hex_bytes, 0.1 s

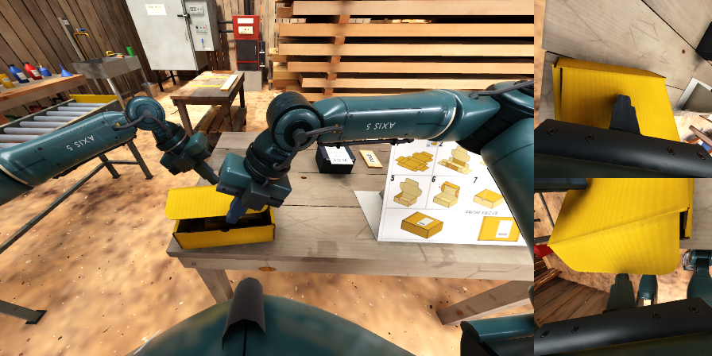R -66 281 211, -47 88 -6, 87 48 9, 0. L -145 320 361, 46 89 6, 88 -46 9, 0. Base. Camera 451, 0 66 75, 100 0 0

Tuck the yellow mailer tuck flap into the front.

83B83685E800800800FFB7F07F5817800800800FF4800800800
